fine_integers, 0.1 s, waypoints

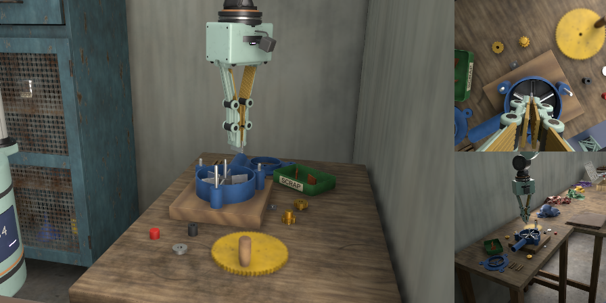R 698 122 170, -1 1 -100, -60 -80 0, 2. Base. Camera 877 -734 407, -22 93 -30, 97 23 1
69849,12206,17039,-29726,9938,275,239,0,0,0

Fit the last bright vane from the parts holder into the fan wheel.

70241,11178,12757,-30256,8392,-15,2,45,-5,1
